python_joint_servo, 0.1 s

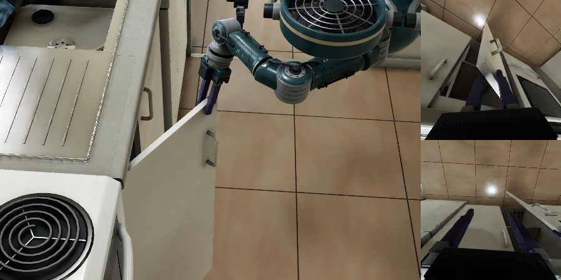R joints 94 8 -75 80 -89 106 -107, 348 -11 994, 0 0 -100, 0 100 0, 80. L joints 86 46 -82 94 71 -95 84, 419 251 932, 21 19 -96, -61 79 2, 27. Torso joints 520. Camera 284 1546 2185, 6 -68 -73, -99 -11 2
right.servo_j([1.634, 0.135, -1.311, 1.390, -1.558, 1.846, -1.876])
right.gripper.move(0.080)
left.servo_j([1.497, 0.805, -1.424, 1.644, 1.243, -1.661, 1.465])
left.gripper.move(0.027)
torso.move(0.520)

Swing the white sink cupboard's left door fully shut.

right.servo_j([1.633, 0.136, -1.310, 1.389, -1.557, 1.847, -1.877])
left.servo_j([1.501, 0.607, -1.427, 1.355, 1.186, -1.603, 1.393])
left.gripper.move(0.023)
